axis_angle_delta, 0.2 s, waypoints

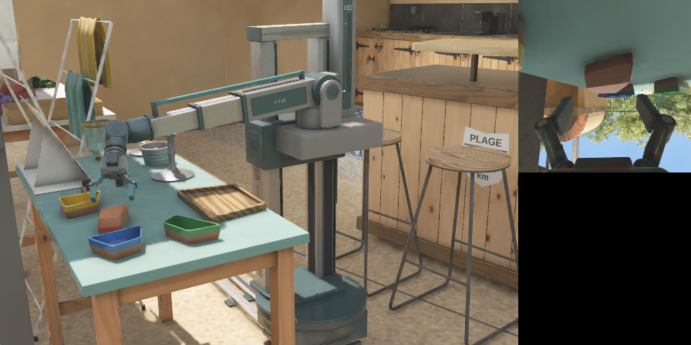R 228 -793 844, 72 -31 -62, 38 92 -1, 92. Base. Camera 1823 -1164 1368, -85 44 -28, 47 88 -3

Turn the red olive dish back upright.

position: 2.4 -1.0 -2.2; rotation: 0.79 -0.61 0.03 0.5
base: 0.0 0.0 0.0
